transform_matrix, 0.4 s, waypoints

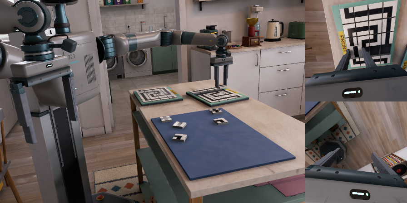R 398 -450 259, 0 0 -100, 0 -100 0, 128. L 531 715 64, -1 -1 -100, -67 -74 1, 47. Base. Camera 913 -889 509, -45 84 -31, 89 45 -7
right matrix: 1.000 0.001 0.002 0.398 0.001 -1.000 -0.001 -0.450 0.002 0.001 -1.000 0.259; gripper: 0.128
left matrix: 0.744 -0.668 -0.008 0.531 -0.668 -0.744 -0.008 0.715 0.000 0.011 -1.000 0.064; gripper: 0.047
base: 0.000 0.000 0.000

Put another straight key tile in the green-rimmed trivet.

right matrix: 1.000 0.000 0.000 0.397 0.000 -1.000 -0.001 -0.450 0.000 0.001 -1.000 0.259
left matrix: 0.735 -0.678 -0.002 0.526 -0.678 -0.735 -0.001 0.743 -0.001 0.002 -1.000 0.050; gripper: 0.037
